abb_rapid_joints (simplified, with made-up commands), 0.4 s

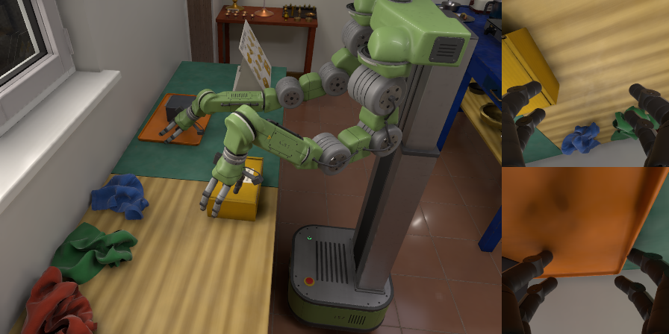R joints -12 25 35 31 -7 -57 -44, 789 -114 30, 72 -14 -68, 18 98 0, 84, tips 19 -44 146, 18 55 146, -18 44 146, -18 -44 146. L joints 32 -18 88 57 73 -153 -72, 472 400 171, 26 0 -97, 33 94 9, 101, tips 18 58 146, 18 -58 146, -18 -58 146, -18 58 146. Torso joints 651. Base. Camera 308 1137 877, 9 -78 -62, -99 -13 2
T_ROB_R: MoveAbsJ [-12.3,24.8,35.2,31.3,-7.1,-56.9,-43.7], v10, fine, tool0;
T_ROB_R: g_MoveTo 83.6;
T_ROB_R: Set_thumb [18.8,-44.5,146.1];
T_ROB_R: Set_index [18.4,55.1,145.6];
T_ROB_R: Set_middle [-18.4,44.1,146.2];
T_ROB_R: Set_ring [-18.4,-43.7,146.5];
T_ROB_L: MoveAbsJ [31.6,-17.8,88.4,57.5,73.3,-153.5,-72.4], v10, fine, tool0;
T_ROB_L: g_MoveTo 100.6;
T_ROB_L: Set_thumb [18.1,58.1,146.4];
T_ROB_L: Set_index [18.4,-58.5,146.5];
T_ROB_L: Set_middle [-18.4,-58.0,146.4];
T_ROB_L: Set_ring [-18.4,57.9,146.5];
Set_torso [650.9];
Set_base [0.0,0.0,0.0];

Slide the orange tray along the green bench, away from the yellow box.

T_ROB_R: MoveAbsJ [-6.9,22.5,36.6,32.1,-2.9,-55.0,-50.8], v150, fine, tool0;
T_ROB_R: g_MoveTo 45.6;
T_ROB_R: Set_thumb [18.6,-27.3,144.2];
T_ROB_R: Set_index [18.4,30.6,145.9];
T_ROB_R: Set_middle [-18.4,21.6,143.1];
T_ROB_R: Set_ring [-18.4,-21.2,143.4];
T_ROB_L: MoveAbsJ [31.5,-17.7,88.4,57.4,73.2,-153.5,-72.4], v10, fine, tool0;
T_ROB_L: g_MoveTo 101.1;
T_ROB_L: Set_thumb [18.2,58.3,146.4];
T_ROB_L: Set_index [18.4,-59.3,146.0];
T_ROB_L: Set_middle [-18.4,-57.7,146.4];
T_ROB_L: Set_ring [-18.4,58.4,146.4];
Set_base [0.0,0.1,0.0];
